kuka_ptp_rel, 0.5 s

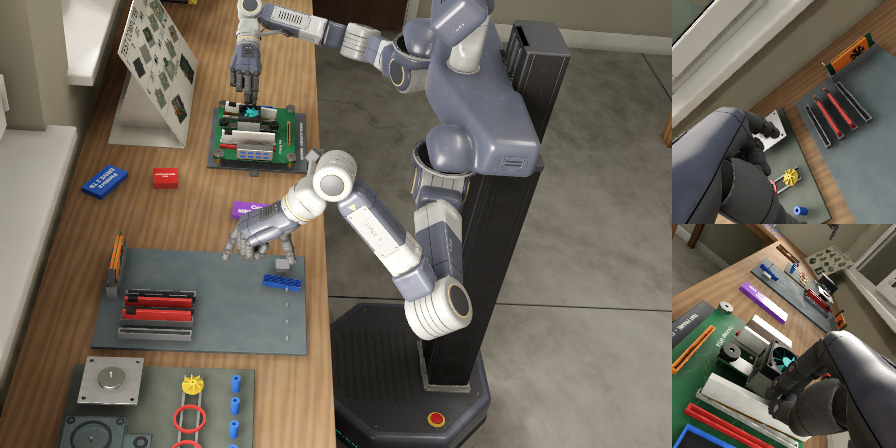R joints 66 73 -70 57 120 -104 -92, 463 -355 88, 0 31 -95, 1 95 31, 0, tips 15 41 125, 24 51 126, 6 51 126, -10 40 66, -21 39 59. L joints 80 83 -47 103 80 -97 15, 431 396 251, 1 1 -100, -100 0 -1, 72, tips 15 13 123, 15 -106 123, 6 -43 74, -10 -40 66, -21 -39 59. Torso joints 462. Base. Camera 455 1471 1293, -11 -74 -66, -99 4 11

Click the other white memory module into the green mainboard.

R: PTP_REL {A1 0.29, A2 -0.38, A3 -1.71, A4 -0.11, A5 0.40, A6 1.03, A7 -1.20}
R: GRIP(0.5)
R: SET_thumb({thumb_x 1.8, thumb_y 14.6, thumb_z -4.8})
R: SET_index({index_x -1.6, index_y -8.5, index_z -3.2})
R: SET_middle({middle_x -0.6, middle_y -7.3, middle_z -3.0})
R: SET_ring({ring_x 0.1, ring_y -0.1, ring_z -5.2})
R: SET_little({little_x 0.4, little_y 1.1, little_z -3.7})
L: PTP_REL {A1 -0.12, A2 0.14, A3 0.02, A4 -0.09, A5 0.03, A6 -0.04, A7 0.08}
L: GRIP(72.2)
